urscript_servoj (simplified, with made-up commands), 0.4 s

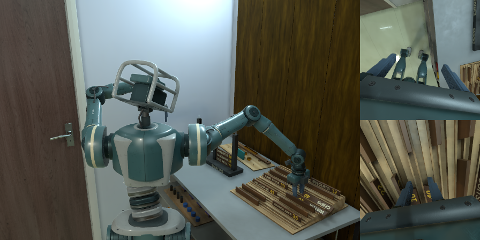R joints 114 50 117 79 69 46 -150, 161 -729 55, 8 -13 -99, 49 -86 15, 36. L joints 120 11 -92 83 -61 97 -106, 416 -11 369, 0 0 -100, 0 -100 0, 110. Torso joints 399. Base. Camera -1221 -121 918, 95 -2 -32, -2 -100 -1
right: servoj([1.9959, 0.8661, 2.0490, 1.3796, 1.2024, 0.8016, -2.6144])
right: rq_move(171)
left: servoj([2.0961, 0.1922, -1.5978, 1.4533, -1.0647, 1.6999, -1.8527])
left: rq_move(0)
set_torso([0.399])
set_base([0.000, 0.000, 0.0000])

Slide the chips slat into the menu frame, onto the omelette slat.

right: servoj([2.0118, 0.8672, 2.0239, 1.3833, 1.2006, 0.8134, -2.6210])
left: servoj([2.0961, 0.1930, -1.5979, 1.4544, -1.0649, 1.6996, -1.8526])
set_base([0.000, 0.000, -0.0001])
